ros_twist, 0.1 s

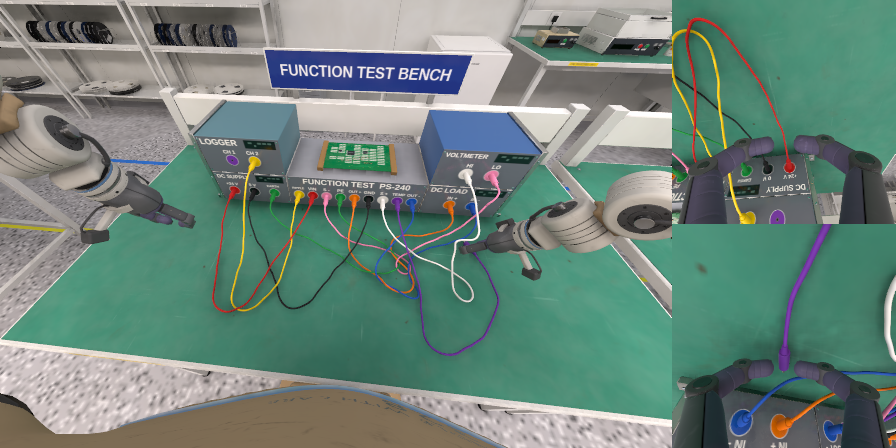R 463 -307 864, 42 18 -89, -40 92 0, 20, tips 0 -19 130, 0 18 131. L 370 368 986, 29 -3 -96, 10 99 0, 19, tips 0 18 130, 0 -18 131. Base. Camera 99 8 1349, 64 6 -77, 10 -99 0

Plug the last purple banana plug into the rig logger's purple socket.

right_twist: {linear: {x: -0.003, y: 0.003, z: -0.040}, angular: {x: 0.00, y: 0.00, z: 0.00}}
right_gripper: {position: 0.020}
right_thumb: {thumb_x: 0.000, thumb_y: 0.000, thumb_z: 0.000}
right_index: {index_x: 0.000, index_y: 0.000, index_z: 0.000}
left_twist: {linear: {x: 0.000, y: 0.000, z: 0.000}, angular: {x: 0.00, y: 0.00, z: 0.00}}
left_gripper: {position: 0.019}
left_thumb: {thumb_x: 0.000, thumb_y: 0.000, thumb_z: 0.000}
left_index: {index_x: 0.000, index_y: 0.000, index_z: 0.000}
cmd_vel: {linear: {x: 0.000, y: 0.000}, angular: {z: 0.00}}
